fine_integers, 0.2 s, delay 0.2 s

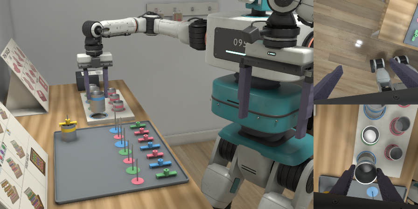R 327 -534 909, 0 0 -100, -91 41 0, 57. L 362 247 1056, 0 0 -100, 0 -100 0, 128. Base. Camera 991 607 1351, -61 -71 -35, -76 65 -1
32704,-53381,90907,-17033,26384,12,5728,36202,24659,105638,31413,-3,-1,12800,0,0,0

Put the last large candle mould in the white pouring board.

32473,-53910,90007,-17041,26422,-41,4802,36223,24684,105632,31417,-3,4,12800,-8,1,0
